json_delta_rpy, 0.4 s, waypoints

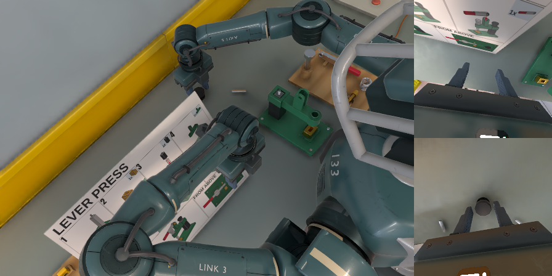R 589 -39 31, -1 1 -100, -4 -100 -1, 47. L 290 115 120, -1 0 -100, -1 -100 0, 60. Base. Camera 73 342 852, 41 -29 -87, -74 -66 -13

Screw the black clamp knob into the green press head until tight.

{"right": {"position": {"x": -0.2, "y": -0.8, "z": -3.7}, "rotation": {"roll": 0.1, "pitch": -0.4, "yaw": 0.3}, "grip": 0.07}, "left": {"position": {"x": -0.3, "y": -0.5, "z": 0.0}, "rotation": {"roll": 0.2, "pitch": -0.2, "yaw": -0.6}}, "base": {"forward": -0.5, "left": 0.1, "turn_left": 0.0}}
